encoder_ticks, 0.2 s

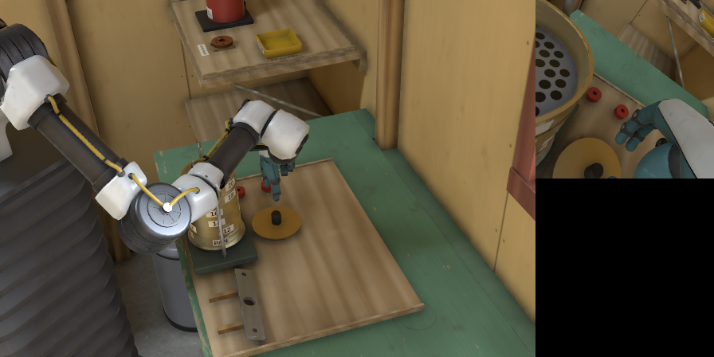R joints -1 47 102 72 -70 -42, 404 -370 915, -2 0 -100, 66 75 -2, 36, tips 15 21 124, 23 72 126, 6 72 125, -10 40 66, -22 39 59. Torso joints 452. Base. Camera -495 -1131 1820, 61 52 -60, 61 -79 -7
2036,2588,3213,2867,1250,1571,36,15,21,124,23,72,126,6,72,125,-10,40,66,-22,39,59,452,0,0,2048

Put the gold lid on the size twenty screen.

2074,2555,3153,2890,1190,1435,36,15,21,124,23,72,126,6,72,126,-10,40,66,-21,40,59,452,0,0,2048
